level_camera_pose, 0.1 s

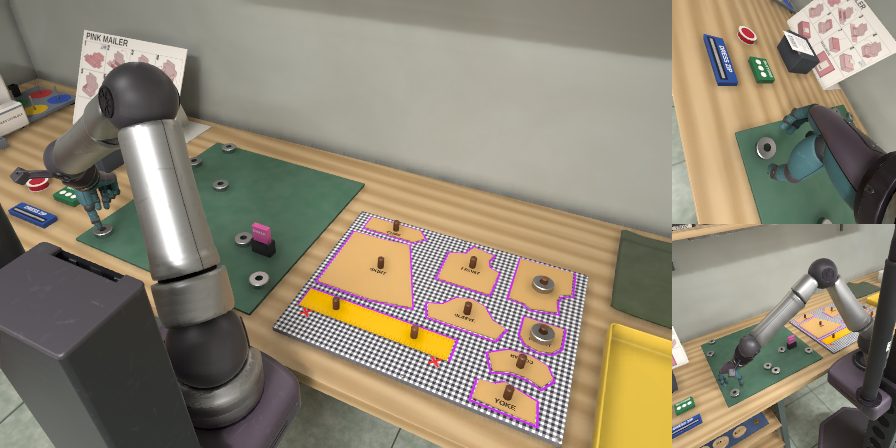R -548 679 917, 0 100 0, -24 0 97, 59, tips 15 10 124, 24 84 125, 6 84 125, -10 40 66, -22 39 60. Base. Camera 746, -1 61 79, 100 1 0
R363670479500600500476500597059t500500500i500500500m500500500r500500500l500500500 B500500500

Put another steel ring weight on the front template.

R362674479500600500475500597059i500501500
